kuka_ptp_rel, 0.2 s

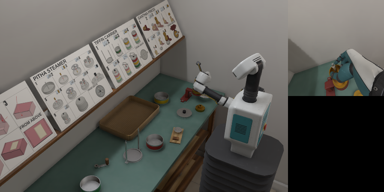R joints 14 36 98 -22 -91 133, 471 -577 218, 67 -40 -63, -52 -86 0, 16, tips 15 25 125, 15 69 125, 7 42 70, -10 41 61, -21 39 56. Torso joints 369. Base. Camera -231 1376 1457, 42 -71 -57, -86 -51 0

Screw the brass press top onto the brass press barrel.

PTP_REL {A1 -0.87, A2 0.93, A3 2.64, A4 0.83, A5 -2.04, A6 -0.09}
GRIP(15.4)
SET_middle({middle_x 0.0, middle_y 0.1, middle_z 1.2})
SET_little({little_x -0.3, little_y 0.3, little_z 1.0})
